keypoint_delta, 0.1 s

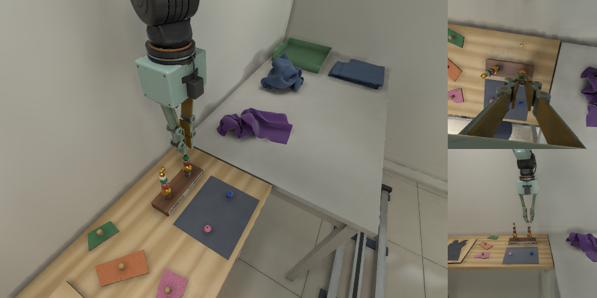R -89 415 401, 0 100 0, 51 0 86, 16. Camera 585, 3 73 68, 100 -5 0

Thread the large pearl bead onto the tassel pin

R500511500508500514492500486
